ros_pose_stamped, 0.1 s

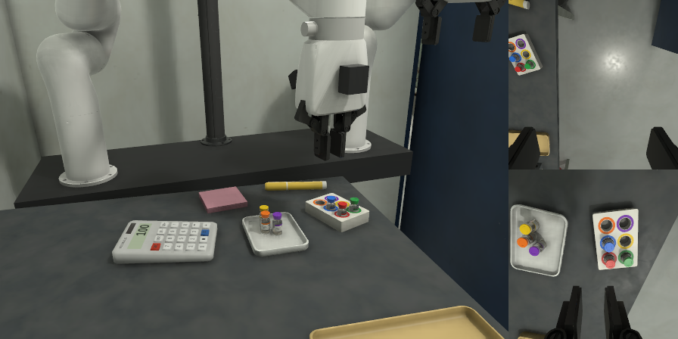R 458 77 898, -1 -1 -100, -17 98 -1, 20. L 447 292 1044, 0 0 -100, 0 100 0, 89. Camera 993 -194 1084, -90 25 -36, 28 96 -2
right_pose: {position: {x: 0.4582, y: 0.0767, z: 0.8980}, orientation: {x: 0.087, y: -0.996, z: 0.003, w: 0.003}}
right_gripper: {position: 0.0198}
left_pose: {position: {x: 0.4473, y: 0.2918, z: 1.0445}, orientation: {x: 0.000, y: 1.000, z: 0.000, w: 0.001}}
left_gripper: {position: 0.0890}

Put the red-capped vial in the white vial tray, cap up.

right_pose: {position: {x: 0.4612, y: 0.0980, z: 0.8600}, orientation: {x: 0.104, y: -0.995, z: 0.000, w: 0.000}}
left_pose: {position: {x: 0.4474, y: 0.2917, z: 1.0445}, orientation: {x: 0.000, y: 1.000, z: -0.001, w: 0.001}}
